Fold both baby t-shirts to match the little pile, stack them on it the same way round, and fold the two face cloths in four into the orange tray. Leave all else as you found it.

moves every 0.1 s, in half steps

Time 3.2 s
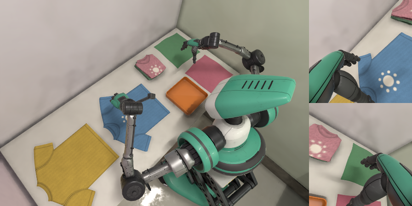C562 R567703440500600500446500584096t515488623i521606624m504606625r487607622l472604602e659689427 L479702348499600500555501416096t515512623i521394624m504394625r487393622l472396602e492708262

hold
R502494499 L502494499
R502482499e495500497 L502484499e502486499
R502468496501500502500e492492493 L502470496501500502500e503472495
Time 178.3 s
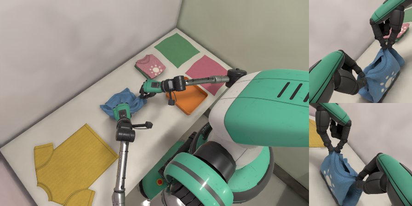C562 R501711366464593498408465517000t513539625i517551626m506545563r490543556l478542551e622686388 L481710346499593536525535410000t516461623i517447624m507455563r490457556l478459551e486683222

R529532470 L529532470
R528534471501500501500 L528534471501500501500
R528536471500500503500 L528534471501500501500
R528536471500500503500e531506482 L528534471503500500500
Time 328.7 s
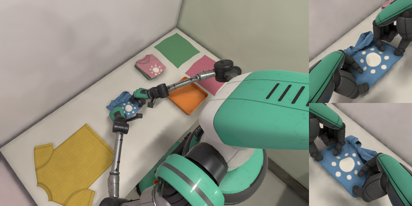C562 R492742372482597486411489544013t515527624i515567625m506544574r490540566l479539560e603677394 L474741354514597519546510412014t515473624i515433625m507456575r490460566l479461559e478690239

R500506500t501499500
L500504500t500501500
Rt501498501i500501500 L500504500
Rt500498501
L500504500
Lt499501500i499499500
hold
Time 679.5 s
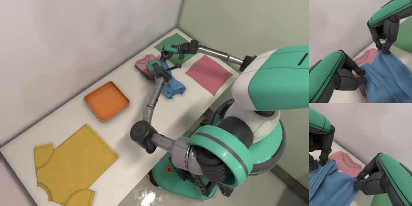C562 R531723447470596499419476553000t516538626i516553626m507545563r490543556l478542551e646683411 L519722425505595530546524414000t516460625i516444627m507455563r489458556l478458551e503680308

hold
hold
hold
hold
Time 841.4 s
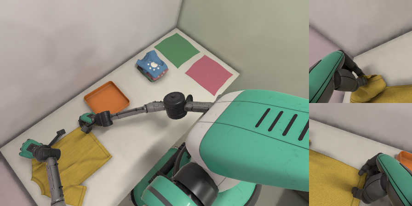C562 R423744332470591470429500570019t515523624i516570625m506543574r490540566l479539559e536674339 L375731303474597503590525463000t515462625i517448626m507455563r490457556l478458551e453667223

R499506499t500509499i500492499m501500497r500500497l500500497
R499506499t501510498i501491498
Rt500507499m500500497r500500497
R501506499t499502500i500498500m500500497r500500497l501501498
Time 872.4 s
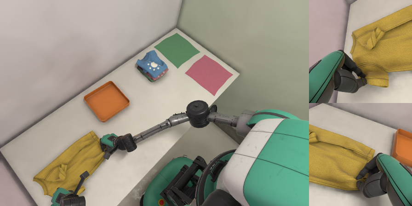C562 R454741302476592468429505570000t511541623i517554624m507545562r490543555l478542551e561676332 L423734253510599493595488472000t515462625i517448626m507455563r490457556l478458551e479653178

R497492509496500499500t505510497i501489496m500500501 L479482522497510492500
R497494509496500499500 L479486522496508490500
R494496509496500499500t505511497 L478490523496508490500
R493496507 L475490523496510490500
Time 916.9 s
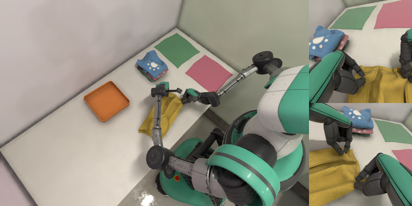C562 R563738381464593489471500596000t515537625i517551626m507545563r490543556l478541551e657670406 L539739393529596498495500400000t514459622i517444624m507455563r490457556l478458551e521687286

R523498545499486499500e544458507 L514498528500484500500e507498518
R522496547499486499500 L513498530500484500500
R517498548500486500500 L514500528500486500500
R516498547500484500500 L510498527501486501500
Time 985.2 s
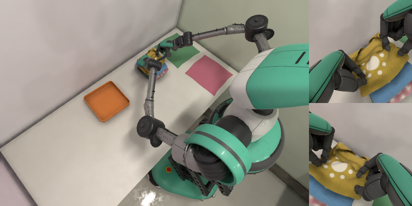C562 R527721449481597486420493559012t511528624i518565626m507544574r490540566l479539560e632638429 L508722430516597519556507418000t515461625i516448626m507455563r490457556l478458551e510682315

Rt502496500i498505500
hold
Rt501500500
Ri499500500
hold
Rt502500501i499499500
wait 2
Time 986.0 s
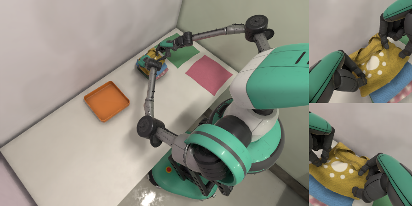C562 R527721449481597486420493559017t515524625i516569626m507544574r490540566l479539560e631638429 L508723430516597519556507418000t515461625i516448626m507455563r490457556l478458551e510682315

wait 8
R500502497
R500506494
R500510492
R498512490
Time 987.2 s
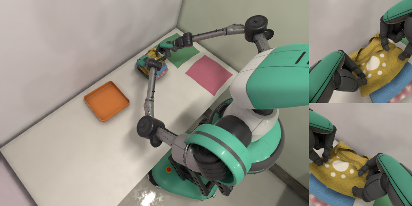C562 R527722448481597486420493559017t515524625i515569626m507544574r490540566l479539560e631639429 L508723430516597519556507418000t515461625i516448626m507455563r490457556l478458551e510682315

R497514492500502500500
R497516492
R497518494
R499518496e489504500
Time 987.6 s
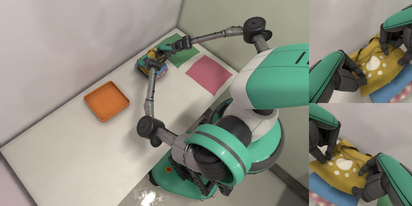C562 R526726446481597486420493560017t515524625i515569626m507544574r490540566l479539560e631641429 L508723430516597519556507418000t515461625i516448626m507455563r490457556l478458551e510683315

R497520497
R497520497
R497518497
R499514499
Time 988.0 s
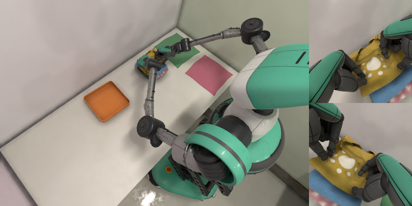C562 R526730446481597486420493560017t515524625i515569626m507544574r490540566l479539560e629643428 L508723430516597519556507418000t515461625i516448626m507455563r490457556l478458551e510682315

R500514500
R501512499
Rt499501499i499500499
hold
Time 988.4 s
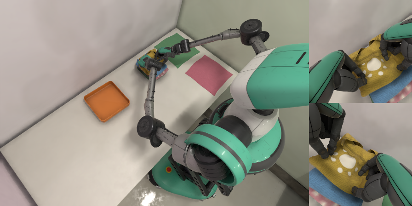C562 R526731445481597486420493560017t515525624i515569625m507544574r490540566l479539560e628644428 L508722430516597519556507418000t515461625i516448626m507455563r490457556l478458551e510682315

R500504500
R500504500501500499500
Rt500503500i500498500
Rt500507499i501494499m500500497r500500498l500501498
Rt501510498i502491498r500500497l500500497
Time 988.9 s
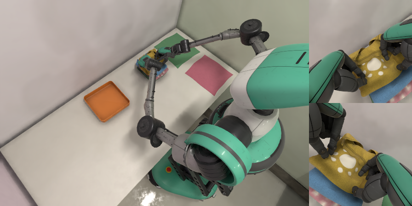C562 R526731445481597487420493560015t515526624i515567625m507544574r490540565l479539559e628644428 L508722430516597519556507418000t515461625i516448626m507455563r490457556l478458551e510682315

Rt500508499i501494499m500500497l501500497
R500504500t500503499i500498500m500500497r500500497l501500497
R500504500t499500500i499502501m500500497r500500497
R500504500t499499501m500500497l500501498
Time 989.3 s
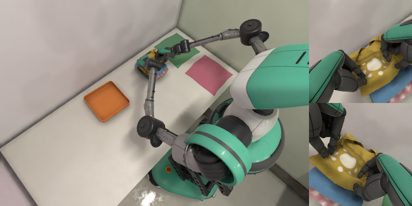C562 R526732445481597487420493560007t516531623i516562624m507544569r490540561l479539555e628644428 L508722430516597519556507418000t515461625i516448626m507455563r490457556l478458551e510682315

R500504500t499498501i499502501r500501499
R500506500m499500501r500501501l500500501
Rl500500502
R500506500m500500503r500500502
Rr500500502l500500502
Rm500500502
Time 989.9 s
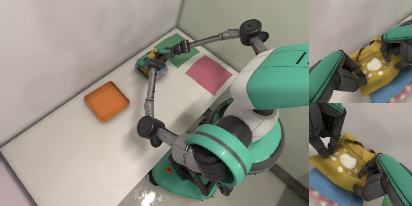C562 R526732445481597487420493560008t516531624i515563625m507544571r490541563l479540557e628644428 L508722430516597519556507418000t515461625i516448626m507455563r490457556l478458551e510682315

Ri500502501m500500502r500500502
Rl500500501
hold
Rt500502500i500499500m500500501
R500506500t500511497i501490497m500500499r500500499l500500499
Rt502521493i503480492m500500497r499500497l500500498
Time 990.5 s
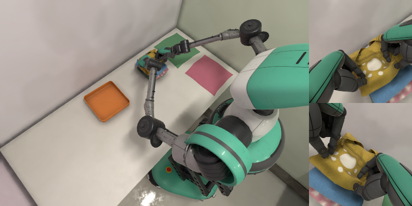C562 R526732445481597487420493560002t516535623i516558624m507544572r491541564l479540558e628644428 L508722430516597519556507418000t515461625i516448626m507455563r490457556l478458551e510682315

Rt503528488i505474488
Rt502523490m500500497r500500497l501501498
R500504500m500500497r500500497l501501498
R500506500m500500497l501501498
Rt502523490i504479490m500500497r500501497l500500498
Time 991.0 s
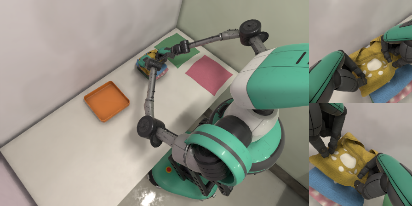C562 R526732445481597487420493560000t516539622i516555623m507544567r490541560l479541554e628645428 L508722430516597519556507418000t515461625i516448626m507455563r490457556l478458551e510682315

Ri504478490m500500497l500500498
R500506500t502523490m500500497r500501497l500500498
Rt502524490i504477489l500501498
Rt502525489i504476488m500501498r500501498
Rl500501499
Rr499501499
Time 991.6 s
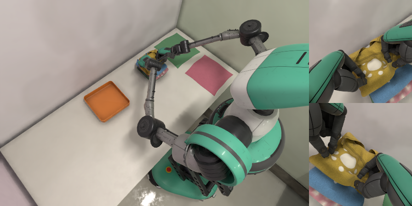C562 R526732445481597487420493560000t516539623i516555624m507545563r489543556l478542551e628645428 L508722430516597519556507418000t515461625i516448626m507455563r490457556l478458551e510682315

Rt502525488
Ri505475488
hold
hold
Rt502526488i505475487
R500506500
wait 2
R500500500
R501496501
R501488501
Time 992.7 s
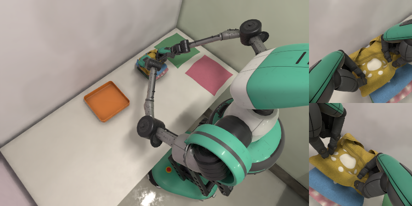C562 R526732445481597487420493560000t516539623i516555624m507545563r489543556l478542551e628644428 L508722430516597519556507418000t515461625i516448626m507455563r490457556l478458551e510682315

R501482501i505474487 L499498499
R501478501
R503476500t502527488 L501498499503500500500
R504478501 L501498499
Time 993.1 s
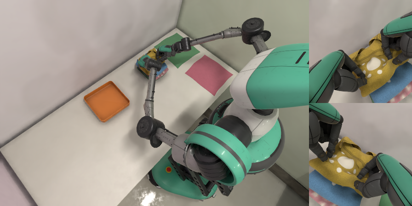C562 R526727446481597487420493560000t516539623i516555624m507545563r489543556l478542551e629642428 L508722430516597520556507418000t515461625i516448626m507455563r490457556l478458551e509683315

R504480501499498501500
R503484500t502528487i505473486
R504488499
R506490497499500499500 L503500497
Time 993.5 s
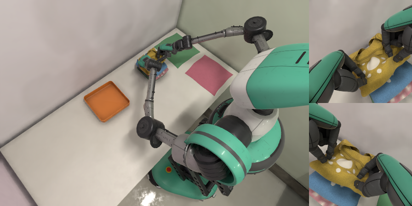C562 R527724446481597486420493559000t516540624i517555625m507545563r489543556l478542551e631640429 L508722430516597520556508418000t515461625i516448626m507455563r490457556l478458551e509683315

R507492496 L507500493
R510494490 L511500488
R511496486 L514500486
R511496488 L513500487
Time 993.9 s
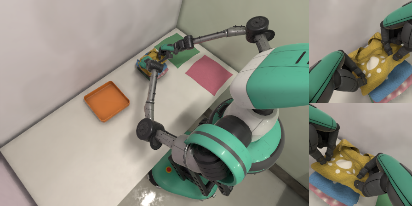C562 R529723444481597485420493559000t516540624i517556625m507545563r489543556l478542551e634640429 L511722428516597520556508418000t515461625i516448626m507455563r490457556l478458551e509684313

R508498491 L510498490
R504500496
L503500497
hold
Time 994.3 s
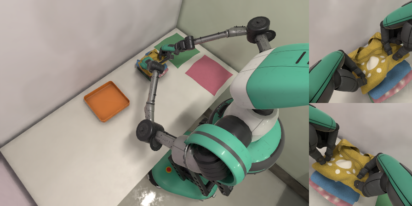C562 R530723443481597485420494559000t516540624i517556625m507545563r489543556l478542551e635640428 L511722427516597520556508418000t515461625i516448626m507455563r490457556l478458551e509685312

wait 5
R503500497 L501500499
R506500494 L504500496
R508500491 L508500491
R510498490 L510500490
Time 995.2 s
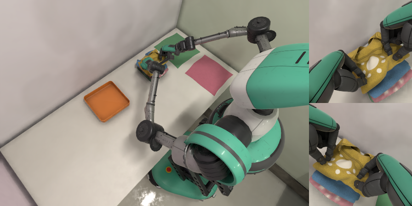C562 R531723442482597485420494559000t516540624i517556625m507545563r489543556l478542551e636640428 L512722426516597520556508418000t515461625i516448626m507455563r490457556l478458551e509685311

R513500487 L511502488499498499500
R513500487501500501500 L511502488
R513500487 L511502488
R511500488 L511500488
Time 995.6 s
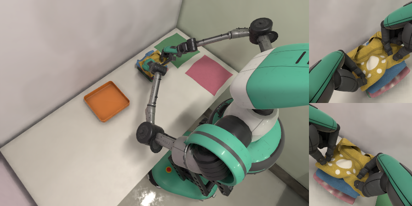C562 R533723440481597486420493559000t516540624i517556625m507545563r489543556l478542551e639641428 L515723424516597520557507418000t515461625i516448626m507455563r490457556l478458551e509687310

R510502490 L508502489
R507502493 L507500493
Re500494500
R501498499
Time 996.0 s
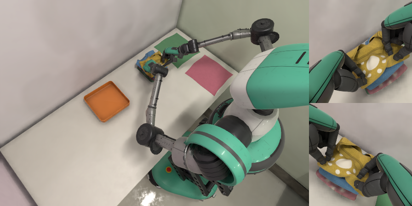C562 R535724439481597486420493559000t516540624i517556625m507545563r489543556l478542551e641641428 L516723422516597519557507418000t515461625i516448626m507455563r490457556l478458551e509687308

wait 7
Rr500501500
Rt502522490i504478489m500500502r500500501l501499501 Lt503473487i505526487m500500501r500500501l500500501
Rt500506497i501493497m500499505r501497503l501498503 Lt501491495i501507496m500501506r501503503l500500503
Rt499492500i499506500m499499509r500498506l501497506 Lt500507499i499491499m500502510r500502506l500501505
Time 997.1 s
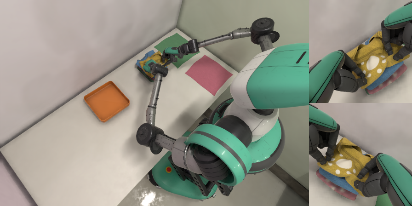C562 R535724439481597486420493559000t516539624i516556625m507545565r490542557l478541552e640641428 L516723422516597519557507418000t515461625i516448626m507455565r490458557l478458552e509687309

Rt499489501i499509501m499499506r500498509l501498507 Lt500510500i498487500m500501509r500502509l501502507
Rt499488501i499510501l500499505 Lt500512500i499486499m500500502l501502505
Rt499493501i499506501m500500502r500500504 Lt500507500i499492500m500500502
Rt500498500i500502500m500500502l500500501 Lt500502500i500498500l500500501
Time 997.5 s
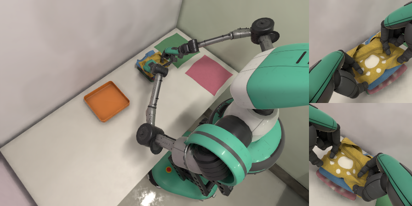C562 R535724439481597486420493559012t515528624i515565625m506544571r490540566l478539559e640641428 L516723422516597519557507418011t515472624i515434625m507456572r490460566l479461559e509687309

Rt500501500m500500502 Li500501501l500500501
Ri500499500m500500502
Rm500500502 Lt500499500
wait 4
R500498500 L501498499
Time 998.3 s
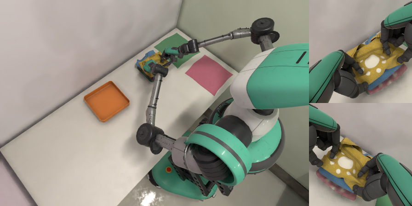C562 R535723439481597486420493559010t515529624i516565626m506543574r490540566l478539559e640641428 L516723422516597519557507418010t515471624i515435626m507457574r490460566l478461559e509687309

R501494499501500501500 L501494499501500501500
R501490499 L503490497503500503500
R503486497503500503500 L503488497503502503500
R501482496503500503500 L506486497503502503500
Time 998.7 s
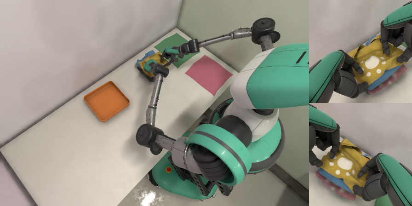C562 R535722438480597487420491559010t515529624i516565626m506543574r490540566l478539559e642640428 L516721422515597521557509418010t515471624i515435626m507457574r490460566l478461559e509687308

R503482497504500504500 L503484497506500503500
R501482499 L503484497506500503500
R503484497501500504500 L503486497
R500486497501500504500 L504488499503500503500
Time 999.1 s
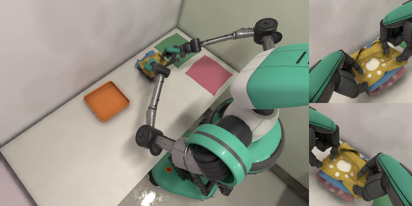C562 R535718438477597489420488559010t515529624i516565626m506543574r490540566l478539559e644640427 L517718422513596523556512418010t515471624i515435626m507457574r490460566l478461559e509688307

R501490499 L504490499
hold
hold
hold
